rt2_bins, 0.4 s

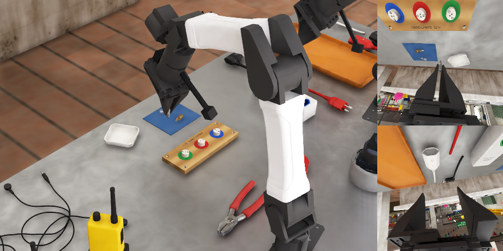R 301 -299 967, 68 2 -73, 1 100 4, 75. L 441 151 945, 41 -17 -89, 40 92 0, 9. Camera -185 1112 1777, 41 -68 -61, -85 -53 3

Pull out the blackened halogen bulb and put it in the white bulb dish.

0 128 128 128 128 128 128 0 192 149 117 122 115 153 237
